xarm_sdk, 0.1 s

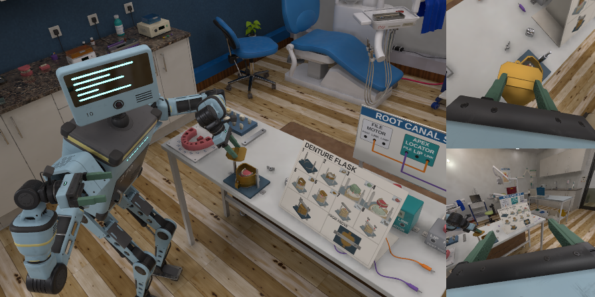R 326 -369 1274, 87 48 -7, 48 -86 13, 110. L 514 202 1009, 52 9 -85, 15 -99 -2, 56. Base. Camera 987 -943 1969, -34 72 -61, 93 35 -9
right.set_servo_cartesian([325.9, -369.1, 1274.2, 117.7, -81.3, 91.2])
right.set_gripper_position(850)
left.set_servo_cartesian([514.1, 202.0, 1009.0, -178.8, -31.9, 8.1])
left.set_gripper_position(430)
base.move(0.0, 0.0, 0.0)

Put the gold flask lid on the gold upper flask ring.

right.set_servo_cartesian([325.6, -369.3, 1274.3, 117.6, -81.3, 91.5])
left.set_servo_cartesian([522.0, 198.3, 1011.0, -178.8, -31.9, 17.6])
left.set_gripper_position(353)
base.move(0.2, 0.0, 0.0)
